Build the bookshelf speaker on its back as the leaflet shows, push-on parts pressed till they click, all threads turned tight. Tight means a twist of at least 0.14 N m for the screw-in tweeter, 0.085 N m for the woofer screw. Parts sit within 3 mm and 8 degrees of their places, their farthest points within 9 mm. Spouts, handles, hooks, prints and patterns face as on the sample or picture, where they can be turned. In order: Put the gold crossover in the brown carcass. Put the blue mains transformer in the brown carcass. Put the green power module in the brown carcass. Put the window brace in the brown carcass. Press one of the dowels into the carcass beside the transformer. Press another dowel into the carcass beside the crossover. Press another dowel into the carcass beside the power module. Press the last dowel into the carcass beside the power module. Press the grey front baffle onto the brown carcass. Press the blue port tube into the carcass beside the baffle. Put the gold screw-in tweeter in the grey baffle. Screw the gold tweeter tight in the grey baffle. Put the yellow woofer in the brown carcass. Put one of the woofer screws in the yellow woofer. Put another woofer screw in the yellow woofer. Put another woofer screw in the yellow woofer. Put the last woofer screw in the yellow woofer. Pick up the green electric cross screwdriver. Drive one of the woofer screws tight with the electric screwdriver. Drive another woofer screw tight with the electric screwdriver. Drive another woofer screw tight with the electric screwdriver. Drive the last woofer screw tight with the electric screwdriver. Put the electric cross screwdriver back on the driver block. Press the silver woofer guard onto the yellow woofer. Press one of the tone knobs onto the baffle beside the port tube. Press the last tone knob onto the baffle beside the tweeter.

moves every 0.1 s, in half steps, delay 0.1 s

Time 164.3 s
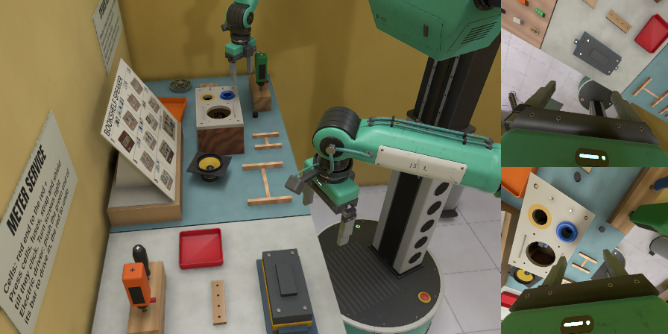C541 R488686595500600500571500570072e528574655 L536661394501600500453500588110e625605366

R515460560500576500500
R518474572500578500500
R519486578500578500500
R519494578500578500500
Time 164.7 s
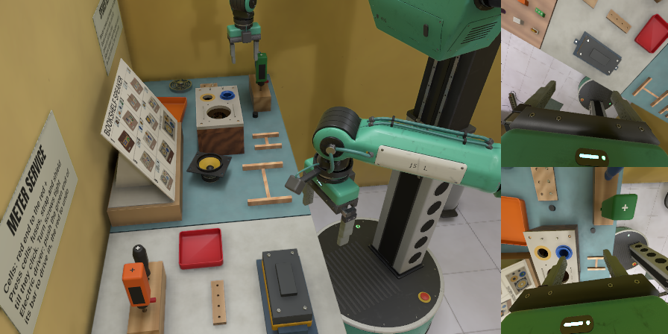C541 R490678609499600500598501519072e532557657 L536661394501600500453500588110e625605366

R519500578500580500500
R519502578500580500500
R519502578502578500500
R519502578502578500500
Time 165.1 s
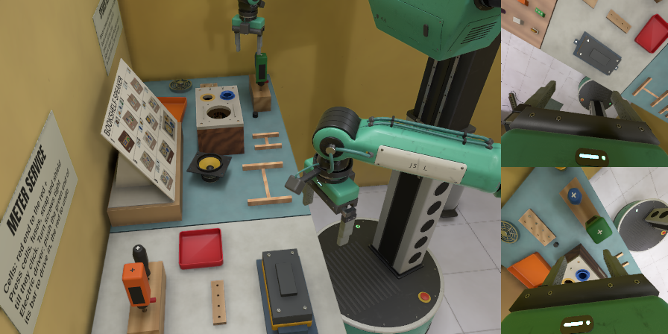C541 R494678627499600500591501459072e535546656 L536661394501600500453500588110e624605366

R519504578500578500500
R520504580500578500500
R519502578500578500500
R519502578500578500500
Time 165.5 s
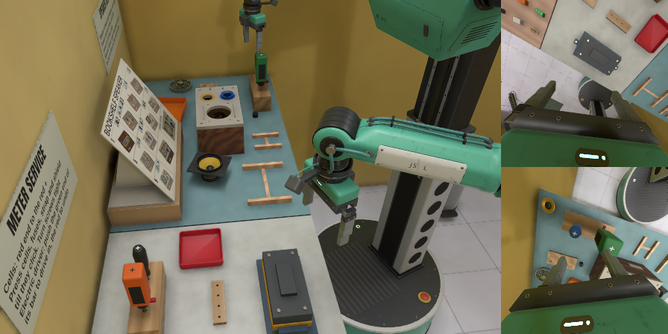C541 R498680644499600500552500414072e537542656 L536661394501600500453500588110e624605366

R521502577500576500500
R519504578500576500500
R519506578500578500500
R519512576500578500500
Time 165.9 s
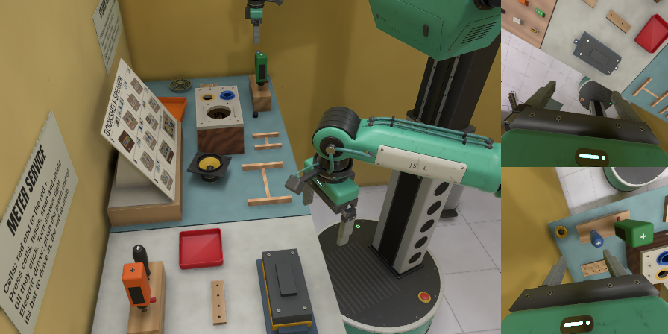C541 R501681662499600500494500400072e540541657 L536661394501600500453500588110e624605366

R518520574502578500500
R519532567502578500500
R517546558500578500500
R511556543500570500500
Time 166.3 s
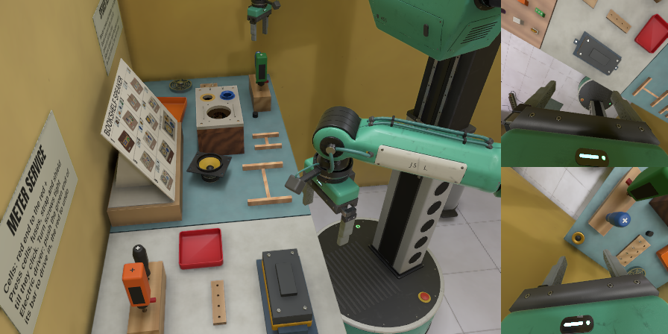C541 R505687678499600500438500422072e540547659 L536661394501600500453500588110e624605366

R507562523500560500500
R506576509502542500500
R505594503
R504596499
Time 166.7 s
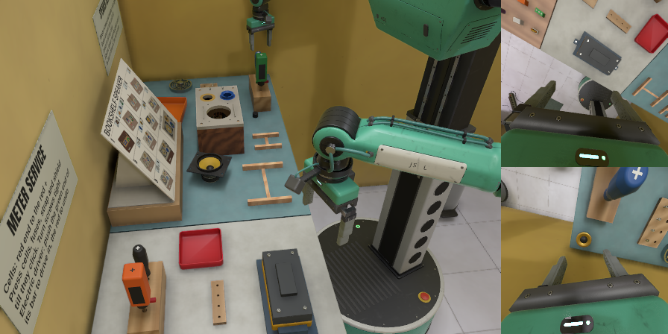C541 R505703683500600500412500452072e535561659 L536661394501600500453500588110e624605366

R502580500500500502500
R502566500
R504558499
R504548499
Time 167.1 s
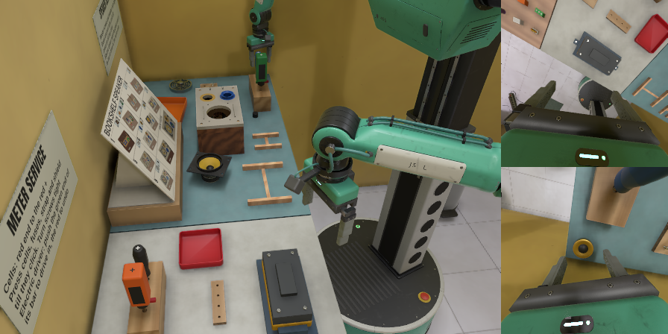C541 R505721682500600500412500452072e530579656 L536661394501600500453500588110e624605366

R504534501
hold
R504500499
R502496500
